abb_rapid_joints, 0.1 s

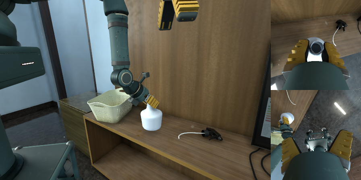R joints -30 48 -20 92 -6 47 19, 579 -41 452, 0 0 -100, 0 -100 0, 87. L joints 3 77 -13 103 25 -49 -8, 580 238 164, 64 30 -70, 42 -91 0, 34. Torso joints 32. Camera 462 -367 411, 8 96 -28, 99 -10 -6
T_ROB_R: MoveAbsJ [-29.8,48.1,-20.4,92.4,-5.8,46.9,19.3], vmax, fine, tool0;
T_ROB_R: g_MoveTo 87.0;
T_ROB_L: MoveAbsJ [2.5,76.7,-13.1,103.2,25.0,-49.3,-7.9], vmax, fine, tool0;
T_ROB_L: g_MoveTo 33.9;
Set_torso [31.9];

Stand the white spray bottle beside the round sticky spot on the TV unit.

T_ROB_R: MoveAbsJ [-29.8,48.2,-20.4,92.3,-5.8,46.9,19.3], vmax, fine, tool0;
T_ROB_L: MoveAbsJ [6.2,77.1,-14.2,107.3,20.7,-53.8,-4.5], vmax, fine, tool0;
T_ROB_L: g_MoveTo 24.6;
